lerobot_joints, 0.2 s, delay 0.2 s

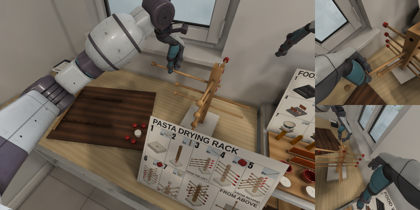R joints 95 61 -53 106 86 -76 3, 715 -286 423, 0 0 -100, 78 62 0, 119, tips 21 -14 152, 30 130 153, 6 130 155. L joints 81 34 -45 100 54 -95 30, 763 126 289, -21 2 -98, -94 28 21, 5, tips 21 -45 153, 34 -71 155, 9 -70 154. Torso joints 484. Base. Head 17 48. Camera 189 23 686, 64 19 -74, 29 -96 0
{"right_j1.pos": 94.8, "right_j2.pos": 61.3, "right_j3.pos": -52.6, "right_j4.pos": 105.9, "right_j5.pos": 86.0, "right_j6.pos": -75.9, "right_j7.pos": 2.6, "right_grip.pos": 100, "right_thumb_x.pos": 21.3, "right_thumb_y.pos": -13.5, "right_thumb_z.pos": 151.6, "right_index_x.pos": 29.8, "right_index_y.pos": 129.8, "right_index_z.pos": 153.4, "right_middle_x.pos": 5.5, "right_middle_y.pos": 130.3, "right_middle_z.pos": 154.5, "left_j1.pos": 81.0, "left_j2.pos": 33.6, "left_j3.pos": -44.8, "left_j4.pos": 99.5, "left_j5.pos": 54.4, "left_j6.pos": -95.2, "left_j7.pos": 30.4, "left_grip.pos": 4, "left_thumb_x.pos": 21.5, "left_thumb_y.pos": -45.1, "left_thumb_z.pos": 153.4, "left_index_x.pos": 33.7, "left_index_y.pos": -70.9, "left_index_z.pos": 154.7, "left_middle_x.pos": 9.4, "left_middle_y.pos": -69.6, "left_middle_z.pos": 154.4, "t1.pos": 483.6, "forward.pos": 0.0, "left.pos": 0.0, "turn_left.pos": 0.0, "pan.pos": 16.7, "tilt.pos": 47.8}

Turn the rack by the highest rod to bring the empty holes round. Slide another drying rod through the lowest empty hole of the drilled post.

{"right_j1.pos": 94.8, "right_j2.pos": 61.3, "right_j3.pos": -52.6, "right_j4.pos": 105.9, "right_j5.pos": 86.0, "right_j6.pos": -75.9, "right_j7.pos": 2.6, "right_grip.pos": 100, "right_thumb_x.pos": 21.7, "right_thumb_y.pos": -13.2, "right_thumb_z.pos": 151.7, "right_index_x.pos": 29.5, "right_index_y.pos": 129.9, "right_index_z.pos": 153.5, "right_middle_x.pos": 5.1, "right_middle_y.pos": 129.9, "right_middle_z.pos": 154.5, "left_j1.pos": 82.4, "left_j2.pos": 26.7, "left_j3.pos": -48.8, "left_j4.pos": 101.4, "left_j5.pos": 51.0, "left_j6.pos": -97.9, "left_j7.pos": 38.1, "left_grip.pos": 0, "left_thumb_x.pos": 21.5, "left_thumb_y.pos": -59.1, "left_thumb_z.pos": 148.4, "left_index_x.pos": 32.5, "left_index_y.pos": -64.2, "left_index_z.pos": 152.4, "left_middle_x.pos": 8.6, "left_middle_y.pos": -61.3, "left_middle_z.pos": 150.3, "t1.pos": 483.4, "forward.pos": 0.0, "left.pos": -0.1, "turn_left.pos": 0.0, "pan.pos": 16.6, "tilt.pos": 47.8}
